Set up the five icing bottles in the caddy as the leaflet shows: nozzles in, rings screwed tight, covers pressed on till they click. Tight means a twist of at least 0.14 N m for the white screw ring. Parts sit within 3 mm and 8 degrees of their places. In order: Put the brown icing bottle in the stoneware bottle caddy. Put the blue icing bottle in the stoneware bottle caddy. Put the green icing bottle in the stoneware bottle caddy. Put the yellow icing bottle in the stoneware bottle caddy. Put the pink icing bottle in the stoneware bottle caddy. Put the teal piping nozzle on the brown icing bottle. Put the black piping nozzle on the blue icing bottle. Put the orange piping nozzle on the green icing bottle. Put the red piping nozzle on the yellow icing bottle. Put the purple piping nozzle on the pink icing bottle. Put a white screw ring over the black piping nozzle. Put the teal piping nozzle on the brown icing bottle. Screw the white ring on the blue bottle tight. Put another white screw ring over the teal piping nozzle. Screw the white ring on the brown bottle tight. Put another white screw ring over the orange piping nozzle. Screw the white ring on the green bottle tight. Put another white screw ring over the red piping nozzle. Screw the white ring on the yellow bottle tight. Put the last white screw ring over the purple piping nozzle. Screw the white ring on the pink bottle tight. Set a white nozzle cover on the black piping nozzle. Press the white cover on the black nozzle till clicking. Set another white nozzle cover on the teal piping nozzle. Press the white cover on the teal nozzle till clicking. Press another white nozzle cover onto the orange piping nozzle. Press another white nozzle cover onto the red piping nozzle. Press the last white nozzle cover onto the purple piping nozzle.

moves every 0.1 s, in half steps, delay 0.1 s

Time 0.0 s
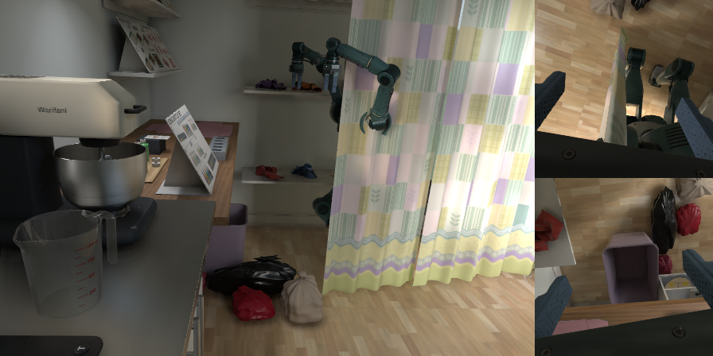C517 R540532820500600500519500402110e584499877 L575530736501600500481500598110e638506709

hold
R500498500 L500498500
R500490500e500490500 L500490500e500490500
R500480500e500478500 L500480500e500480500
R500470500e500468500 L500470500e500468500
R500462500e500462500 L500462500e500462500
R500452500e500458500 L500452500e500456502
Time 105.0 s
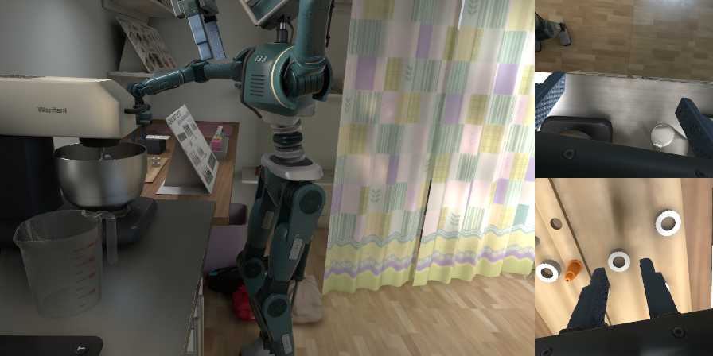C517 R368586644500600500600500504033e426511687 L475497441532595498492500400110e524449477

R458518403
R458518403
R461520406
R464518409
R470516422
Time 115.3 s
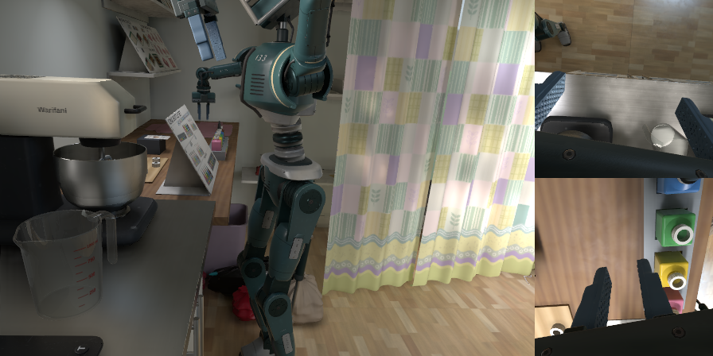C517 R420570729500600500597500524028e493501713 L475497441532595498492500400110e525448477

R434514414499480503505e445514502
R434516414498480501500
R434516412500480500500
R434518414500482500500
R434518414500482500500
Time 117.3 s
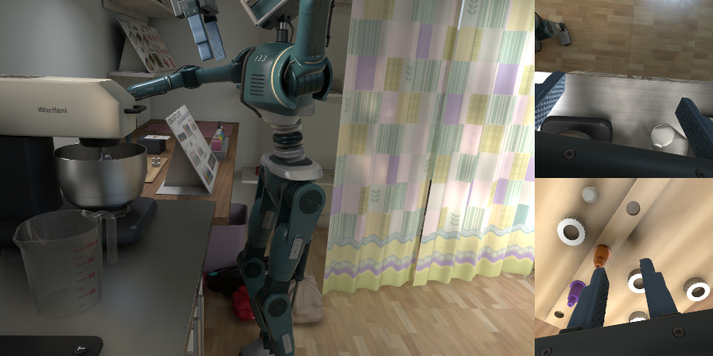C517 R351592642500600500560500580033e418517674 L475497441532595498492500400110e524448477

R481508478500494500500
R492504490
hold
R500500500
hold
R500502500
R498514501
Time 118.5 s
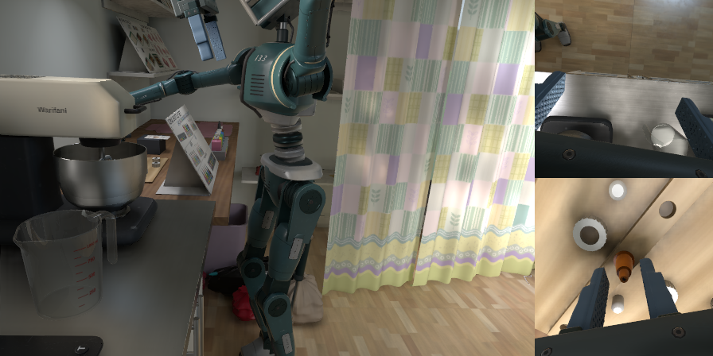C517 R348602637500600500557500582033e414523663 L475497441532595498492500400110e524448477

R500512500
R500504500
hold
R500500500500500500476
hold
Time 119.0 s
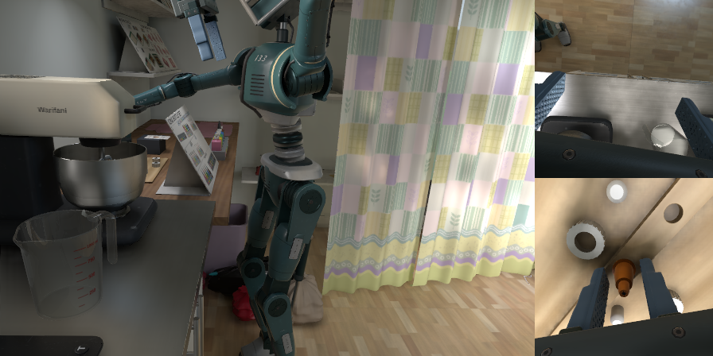C517 R348606637500600500557500582033e414525662 L475497441532595498492500400110e524448477

hold
hold
hold
hold
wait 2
R500484500
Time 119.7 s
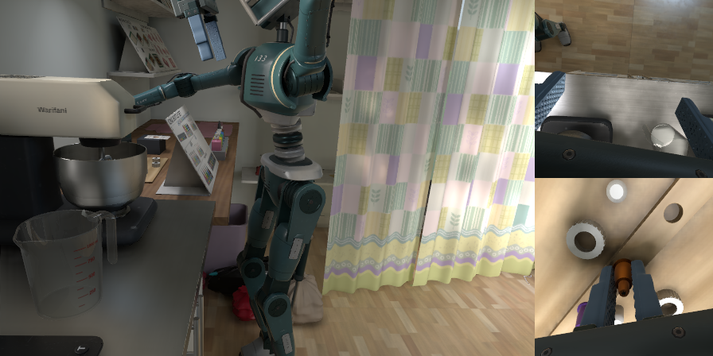C517 R348606637500600500557500582017e414525662 L475497441532595498492500400110e524448477

R504466505
R521454522
R540454542
R557460559498500501500
R565464569
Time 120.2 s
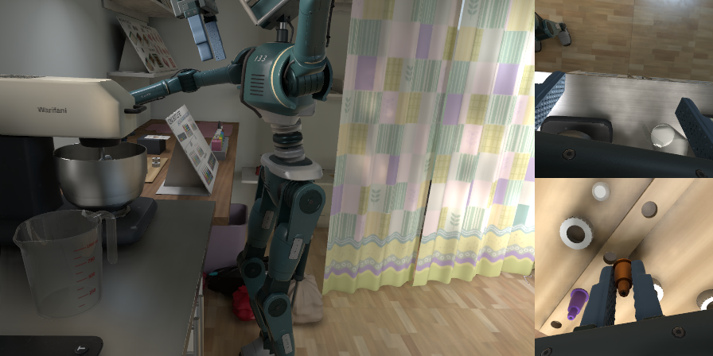C517 R352597642499600500557500582017e417520672 L475497441532595498492500400110e524448477

R569470574
R570472576
R570476576
R569478574
R571482573
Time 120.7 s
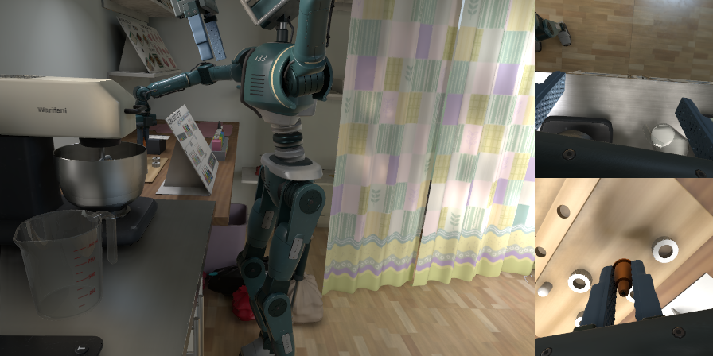C517 R368590659499600500557501582017e434513695 L475497441532595498492500400110e524448477

R572482575
R571484578
R570484576
R569486574
R569486574
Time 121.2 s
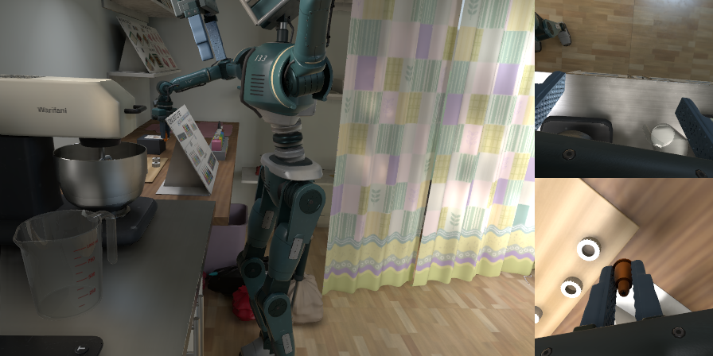C517 R389585680499600500557501582017e456507708 L475497441532595498492500400110e524448477

R570486576e584482523
R570488576e586486518
R572490575e582486511
R570490576e579482506
R571490578e578486502
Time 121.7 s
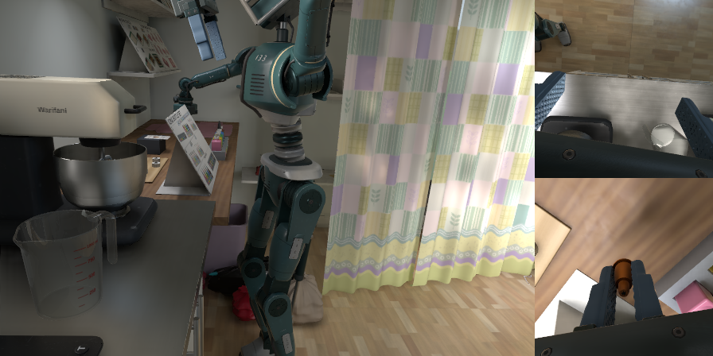C517 R408581700499600500557501582017e478502713 L475497441532595498492500400110e524448477

R570488576
R570492576
R571494578
R568494575e558494490
R565496569e554500490
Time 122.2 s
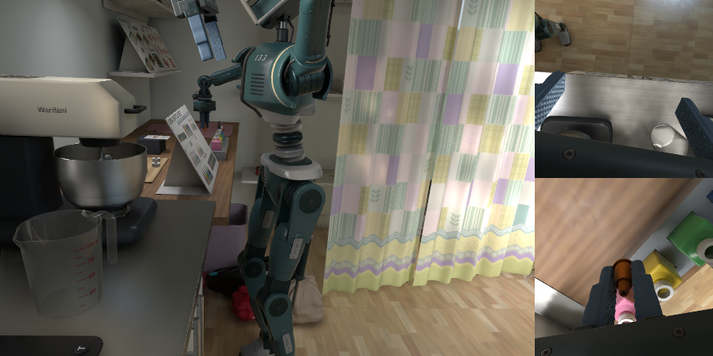C517 R427579720499600500557501582017e497498712 L475497441532595498492500400110e525448477

R555500560
R542502548
R529504531
R518506519
R508504510502500499500
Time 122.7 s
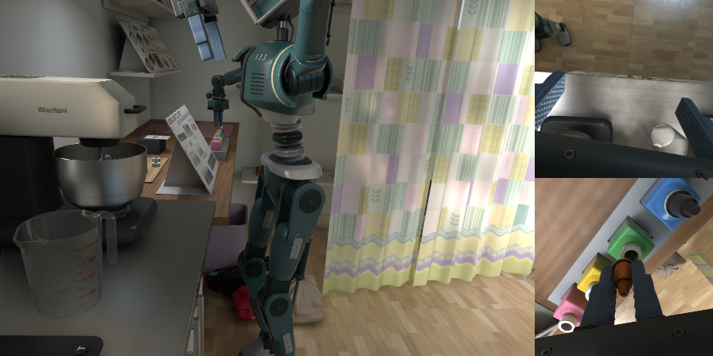C517 R440579734499600499557501582017e507497710 L475497441532595498492500400110e525448477

hold
R500500500
hold
hold
R496504501
R494508502
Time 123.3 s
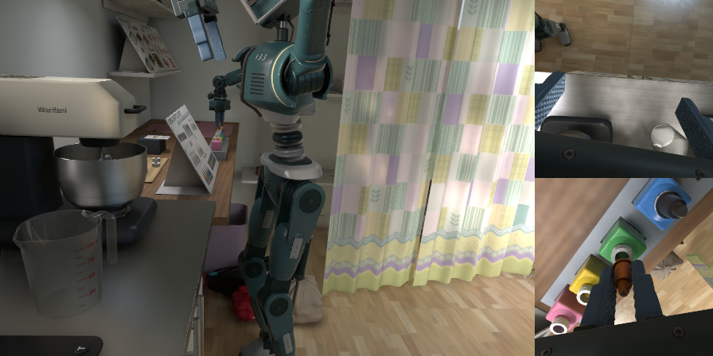C517 R441579735500600500557500582017e507497710 L475497441532595498492500400110e525448477

R493508503
R495508504
R496506501
R500508500
R500510500
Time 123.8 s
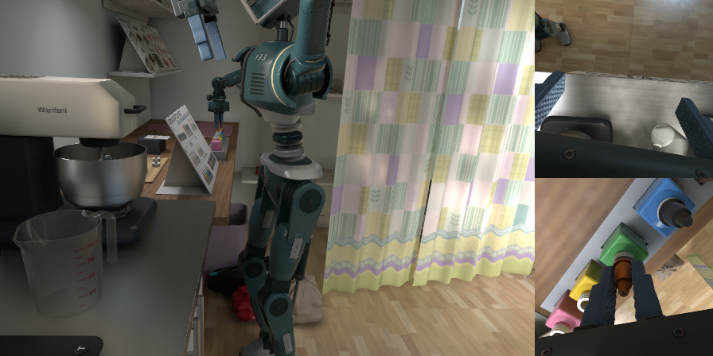C517 R440581736500600500557500582017e505498711 L475497441532595498492500400110e525448477

R500510500
R500508500
R500506500
R500506500
hold
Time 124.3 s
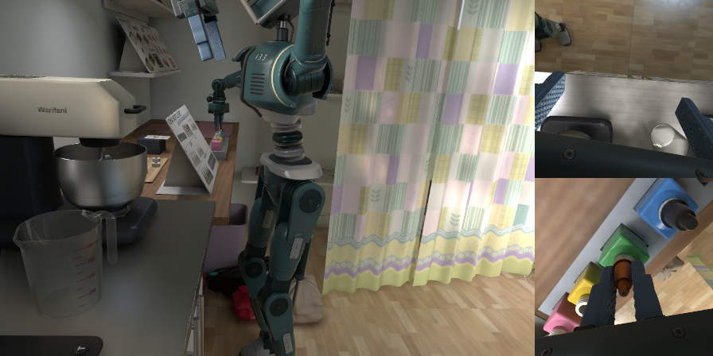C517 R440583736500600500557500582017e504498711 L475497441532595498492500400110e525448477

hold
R500504500498500501510
R498500501
R498484501e506500498
R500464500e511494496
R499450498e511488496
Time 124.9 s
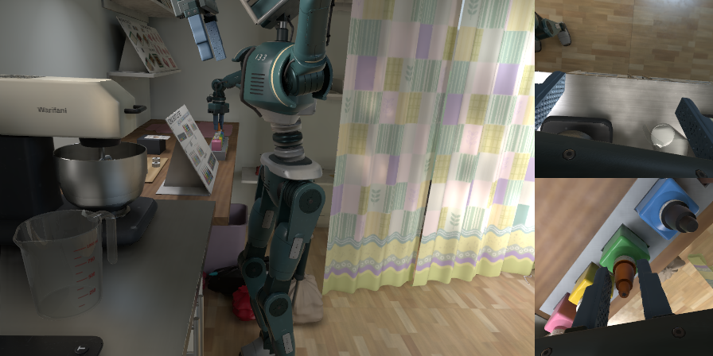C517 R440582736499600499557501582027e505499711 L475497441532595498492500400110e525448477

R491446493e509488496
R470462479
R448482465
R427498451503500501500
R417508442
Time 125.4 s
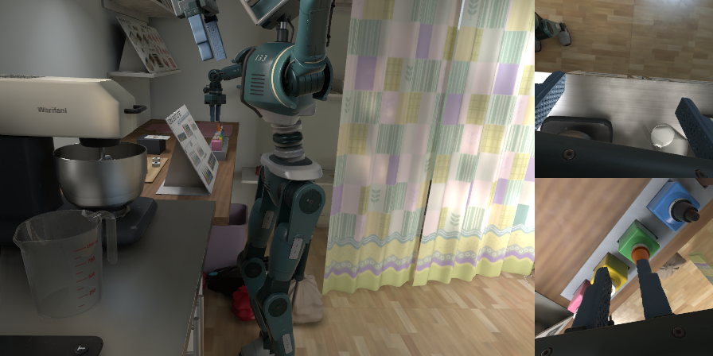C517 R434572732499600500557501582027e503496711 L475497441532595498492500400110e525448477

R414512439e432516512
R415514441e428520509
R415516441e422520504
R415520441501500502505
R417520440
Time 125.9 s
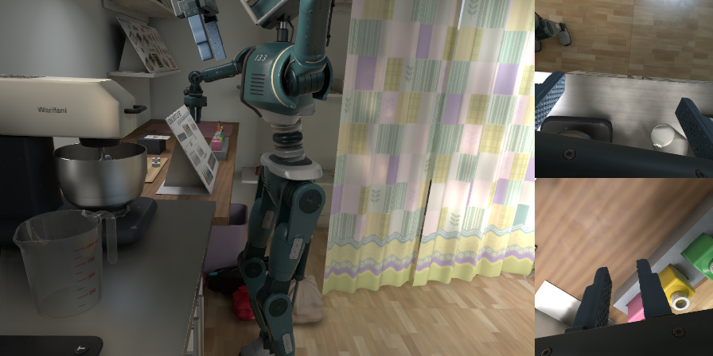C517 R412575717499600501557500582027e484500714 L475497441532595498492500400110e525448477

R417522440
R416522443501500502500
R416522443
R415522441
R417524440501500502500
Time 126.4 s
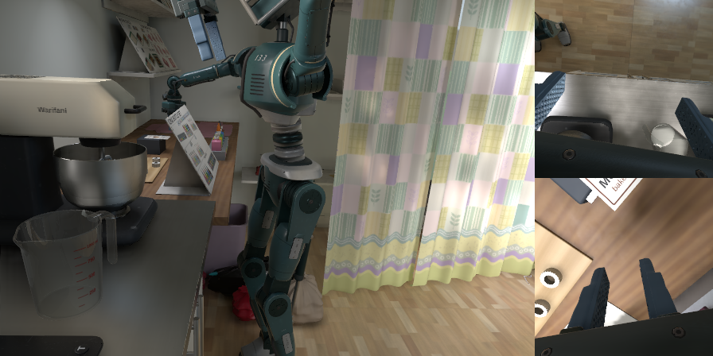C517 R389580701498600501557500582032e462505710 L475497441532595498492500400110e525448477

R417524440
R416524443
R416524443501500502500
R417524442e418520438
R418524444501500504500
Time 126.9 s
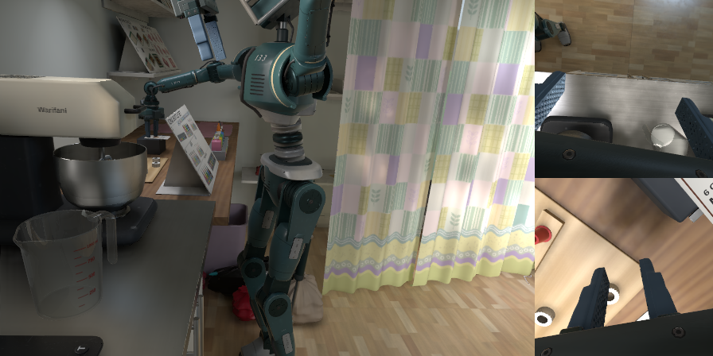C517 R369586688497600501557500582032e440512699 L475497441532595498492500400110e525448477

R421520447
R436520456
R448516465
R465512475
R479508485
